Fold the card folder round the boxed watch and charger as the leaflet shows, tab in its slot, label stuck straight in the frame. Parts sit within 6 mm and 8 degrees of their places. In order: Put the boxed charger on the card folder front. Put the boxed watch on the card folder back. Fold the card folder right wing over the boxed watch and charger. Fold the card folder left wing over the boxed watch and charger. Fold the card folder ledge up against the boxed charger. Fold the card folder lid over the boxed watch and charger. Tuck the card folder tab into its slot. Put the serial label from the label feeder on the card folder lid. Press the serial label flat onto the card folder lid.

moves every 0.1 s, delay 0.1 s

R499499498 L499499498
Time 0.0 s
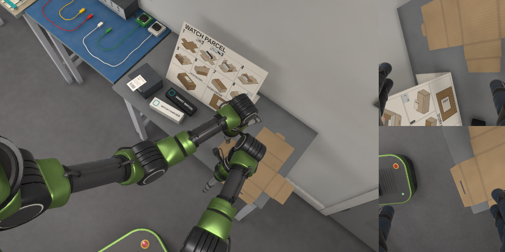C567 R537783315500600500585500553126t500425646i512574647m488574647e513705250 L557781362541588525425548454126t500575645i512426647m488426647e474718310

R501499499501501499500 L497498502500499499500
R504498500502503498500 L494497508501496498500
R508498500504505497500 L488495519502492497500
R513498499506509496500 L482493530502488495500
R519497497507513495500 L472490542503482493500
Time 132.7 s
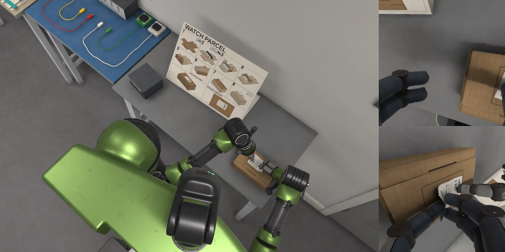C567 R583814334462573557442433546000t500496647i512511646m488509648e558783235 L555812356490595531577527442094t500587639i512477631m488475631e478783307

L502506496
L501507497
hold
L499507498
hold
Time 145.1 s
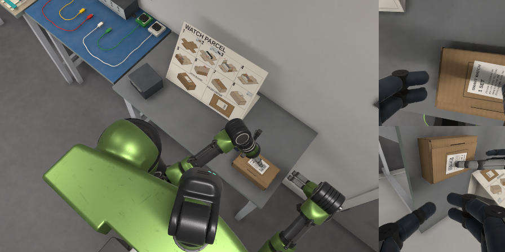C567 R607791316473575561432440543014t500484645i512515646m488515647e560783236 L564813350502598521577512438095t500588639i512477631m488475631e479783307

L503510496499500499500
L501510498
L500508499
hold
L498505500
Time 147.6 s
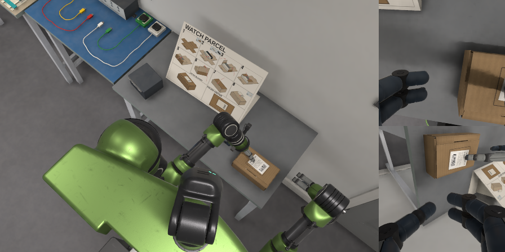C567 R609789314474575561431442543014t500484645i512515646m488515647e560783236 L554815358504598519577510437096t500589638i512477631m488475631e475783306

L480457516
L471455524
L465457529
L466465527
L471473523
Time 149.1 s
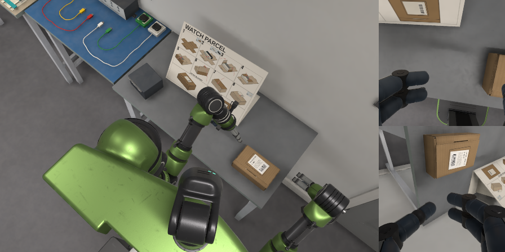C567 R609789314474575561431442543014t500484645i512515646m488515647e560783236 L539793371503598520577510438095t500588639i512477631m488475631e479783313

hold
hold
hold
hold
hold
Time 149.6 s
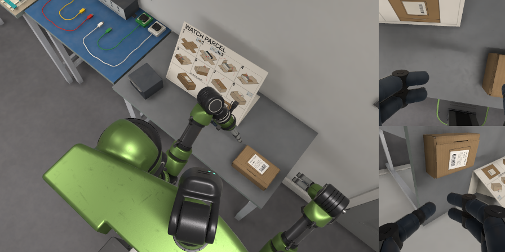C567 R609789314474575561431442543014t500484645i512515646m488515647e560783236 L539793371503598520577510438095t500588639i512477631m488475631e479783313

done
